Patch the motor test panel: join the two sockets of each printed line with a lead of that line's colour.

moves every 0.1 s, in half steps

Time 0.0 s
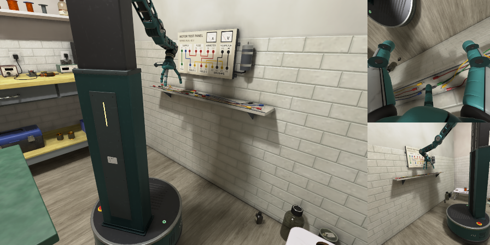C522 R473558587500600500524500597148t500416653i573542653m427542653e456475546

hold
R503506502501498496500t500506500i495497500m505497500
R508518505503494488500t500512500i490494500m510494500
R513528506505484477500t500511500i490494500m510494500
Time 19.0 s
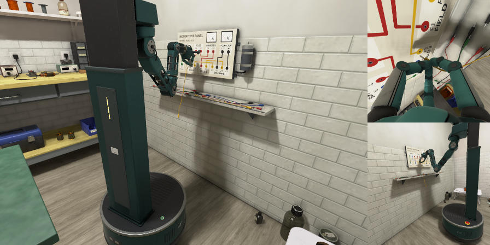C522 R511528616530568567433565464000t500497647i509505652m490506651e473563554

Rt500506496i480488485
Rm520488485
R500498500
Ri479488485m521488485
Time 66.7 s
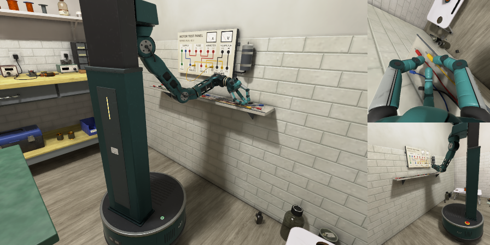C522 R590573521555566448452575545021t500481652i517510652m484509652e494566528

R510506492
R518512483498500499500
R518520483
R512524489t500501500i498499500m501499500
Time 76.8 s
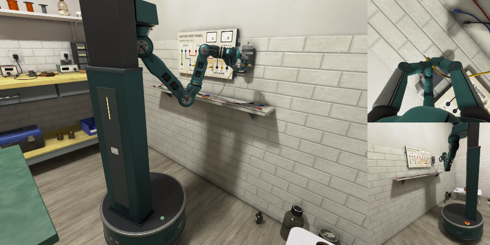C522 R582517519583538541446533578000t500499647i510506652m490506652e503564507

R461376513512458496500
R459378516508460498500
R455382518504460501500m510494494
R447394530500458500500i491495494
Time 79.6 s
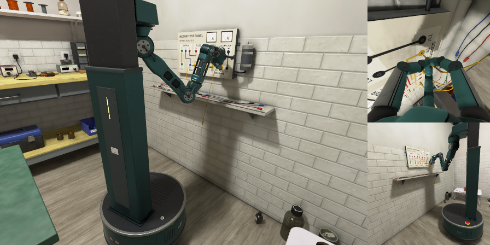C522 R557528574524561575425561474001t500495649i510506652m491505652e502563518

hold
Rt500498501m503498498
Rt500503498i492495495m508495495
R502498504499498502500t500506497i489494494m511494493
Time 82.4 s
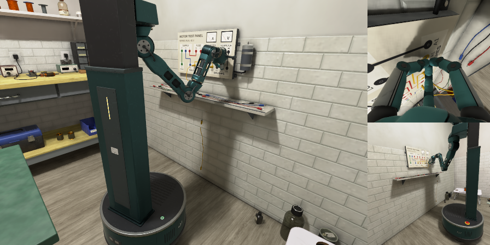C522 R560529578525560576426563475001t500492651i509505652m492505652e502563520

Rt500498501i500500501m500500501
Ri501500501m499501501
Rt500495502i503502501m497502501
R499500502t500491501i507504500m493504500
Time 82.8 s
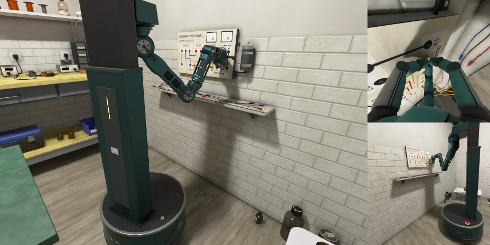C522 R560529578525560576426563475004t500490652i509505653m491505653e502563520

Rt500492500
hold
hold
hold
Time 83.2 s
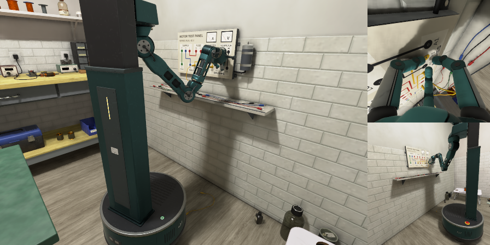C522 R560529578525560576426563475018t500482652i515509653m485509653e502563520

hold
R500498500
hold
R498498499503500499500
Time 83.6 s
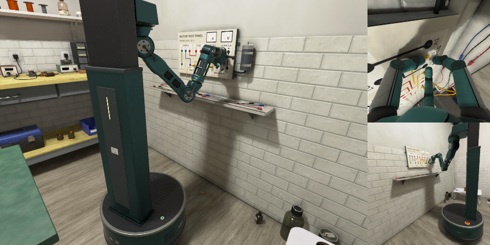C522 R560529578525560576426563475019t500482652i515509653m485509653e502563520

R498498496504502498500
R490504489506506494500
R482510484508508491500
R483512489508508491500
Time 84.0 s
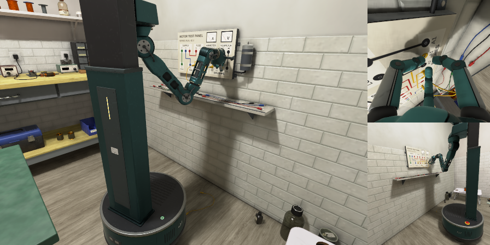C522 R558529576530556577428567480019t500482652i515509653m485509653e498567518

R489510498507506493500
R496508502504504498500
hold
hold
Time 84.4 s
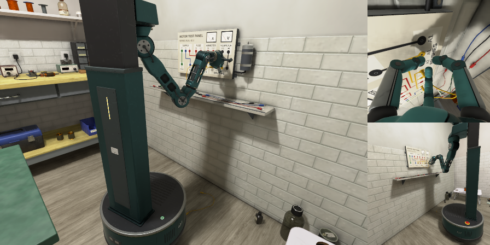C522 R557531576534552578429569485019t500482652i515509653m485509653e493570518

Rt500502500i498499500m503498500
Rt500505500i495497500m505497500
hold
Rt500505500i495497499m506497499
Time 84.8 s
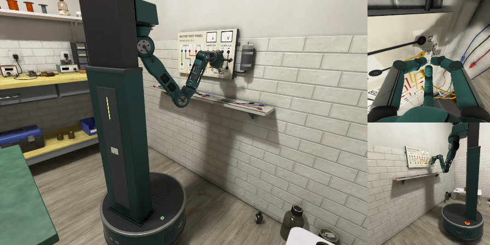C522 R557531576534552578429569484009t500487652i511507653m489506653e493570518

Rt500505500i495497499m505497499
Rt500505500i495497500m505497500
Rt500505500m504498500
Rt500505500i496498500m504498500
Rt500504498i494497497m506496497
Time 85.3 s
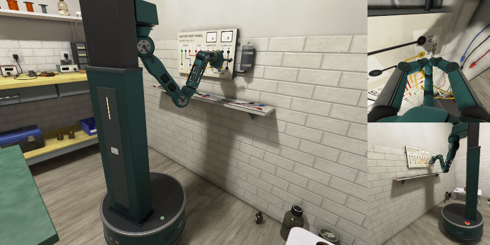C522 R557531576534552578429569484000t500492653i508504653m493504654e493570518

R502498504t500505497i493496496m507496496
R506498506t500505497m507496496
R508498510
R510500511
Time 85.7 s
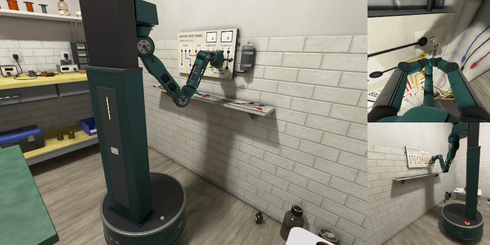C522 R558530577534552578429569484000t500492653i507504653m494504653e494569518

R511500512
R511500512
R507502507
R502502504
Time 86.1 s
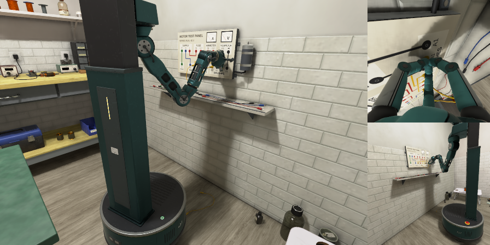C522 R560531579534553578429569484000t500492653i507504653m494504653e495568520

hold
hold
Ri494497497
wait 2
R503496499
R503494499t500504498
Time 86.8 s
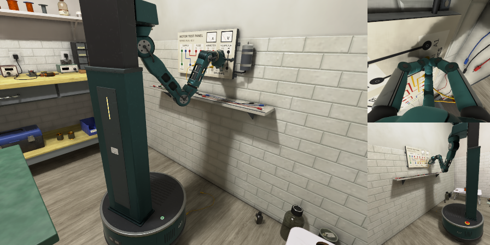C522 R561530579534552578429569484000t500492653i507504653m494504653e495568520

R503496499
Ri495497497
Rm506497497
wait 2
R496496495t500501498i498499497m502499497
R490496489t500493499i505503499m495503499
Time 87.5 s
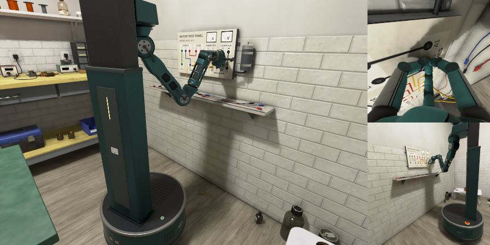C522 R560530579534552578429569484000t500492653i507504653m493504653e496568520

R485500479500506500500t500489500i510506500m489506500
R482510465498514503500t500489500i510506500m490506500
R485526450496528507500t500494500
R489546436495542511500t500498500i503502500
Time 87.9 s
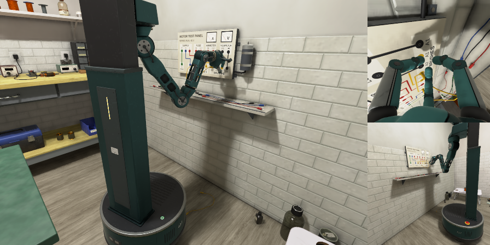C522 R558532572541554573427567491022t500480652i517510652m484509652e492571518

R493564424496556514500
R496576411495568516500
R493582405495572516500
R485580402494570513500t500501500i499500500m501500500
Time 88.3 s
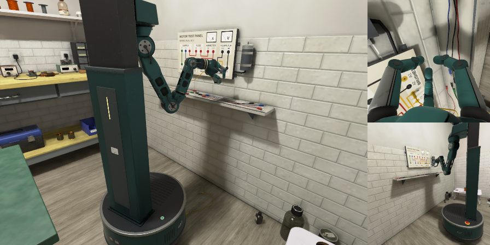C522 R557545555561561551423560520024t500480652i518510652m483510652e476579516

R477576399493568510500
R468572398493566510500
R460566397494562506500
R454560398493560503500
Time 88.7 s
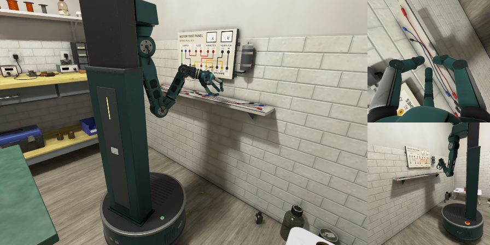C522 R552561533573567516437556553022t500481652i517510652m483510652e460584511

R450556398494556501500
R445556397496556499500
R442554398495554497500
R441554400496554495500
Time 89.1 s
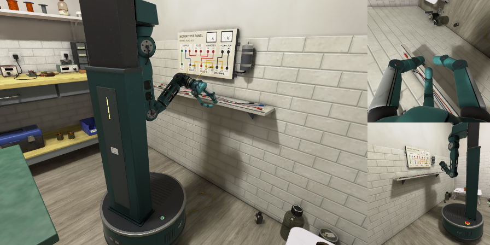C522 R539574507572566480467558574022t500481652i517510652m483510652e447585502

R440556401495554492500
R440556401494552491500
R437554402491552492500
R436554404490552489500
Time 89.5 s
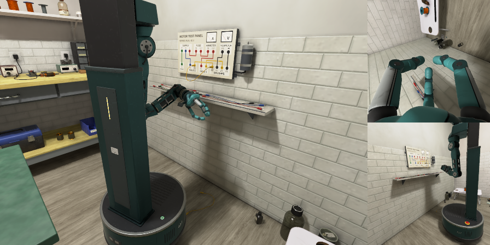C522 R528584487565561455496562579022t500481652i517510652m483510652e435584496

R434554407489550488500
R432554406488550485500
R431554407488552485500
R429554411488552485500
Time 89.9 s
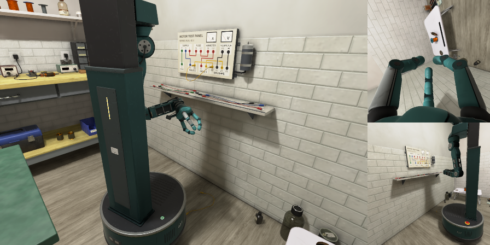C522 R511597464547549426535566566022t500481652i517510652m483510652e428583496

R428550420488548485500
R430546428488544485500
R442538443489536488500
R457528460491526492500
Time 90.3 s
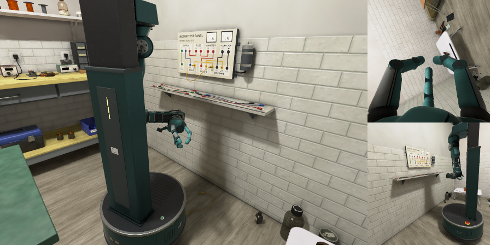C522 R497605449527539412558566547022t500481652i517510652m483510652e428583500

R475514479495514497500
R491504492
hold
hold
hold
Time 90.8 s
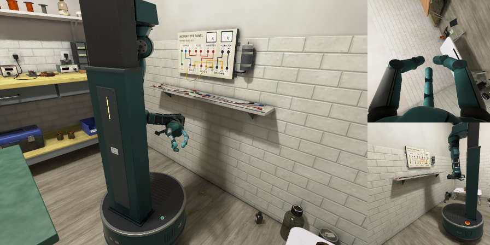C522 R492608445520535409564566539022t500481652i517510652m483510652e428583502

R502502501
R502506501
R500512500e502514501
R500520500e500524500
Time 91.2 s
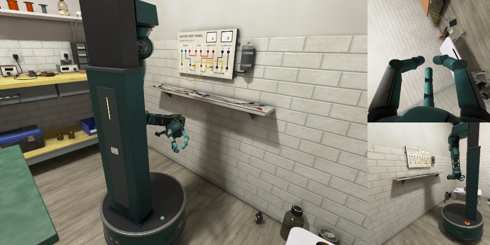C522 R493610445520535409564566540022t500481652i517510652m483510652e428584502

R500526500e500530500
R500532500e500532500
R500538500e500538500
R500544500e502542501
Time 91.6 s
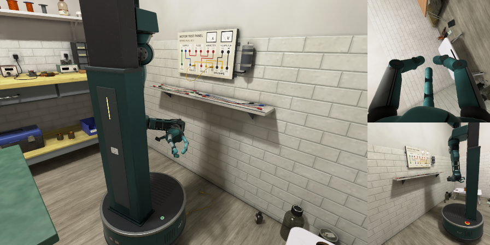C522 R493617445520535409564566540022t500481652i517510652m483510652e428591502

R500550500e503542499
R500550500e503542499
R500546500e502542501
R500542500e500542500
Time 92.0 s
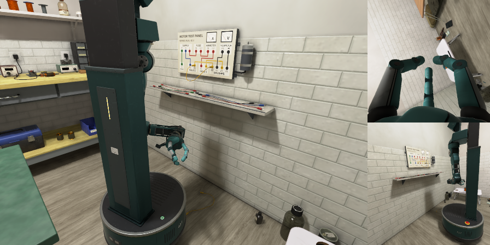C522 R493628445520535409564566540022t500481652i517510652m483510652e429600502

R500540500e500542500
R500540500e500542500
R500542500e500542500
R500544500e500542500
